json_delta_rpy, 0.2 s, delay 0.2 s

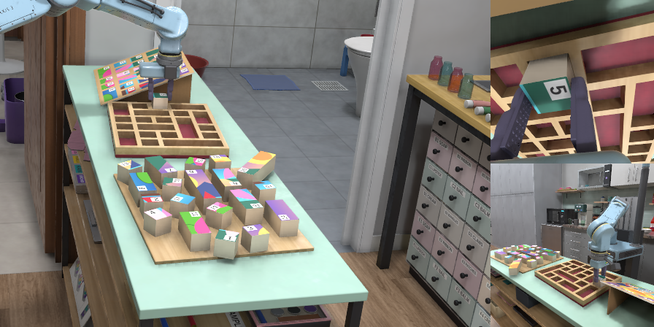R 592 449 61, 0 0 -100, 98 18 0, 38. Base. Camera 678 -1659 763, 6 92 -39, 99 -3 10

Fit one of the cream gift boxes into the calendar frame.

{"arm": {"position": {"x": 0.1, "y": 0.2, "z": -4.6}, "grip": 0.46}}
